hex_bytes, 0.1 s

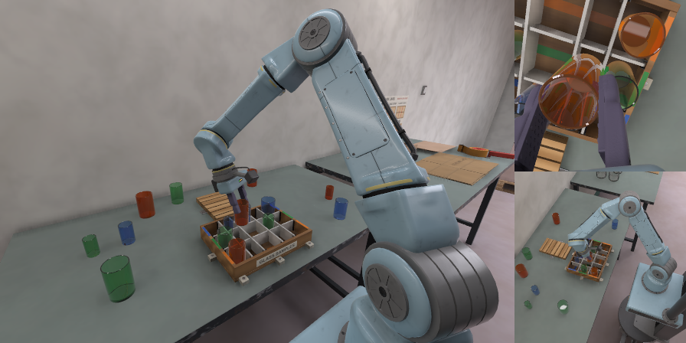R -51 317 553, 31 94 -15, -43 0 -90, 39. Base. Camera 476, 0 35 94, 100 -1 0

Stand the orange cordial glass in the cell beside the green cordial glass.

8D874F86C8037FC7F0FBB800800800
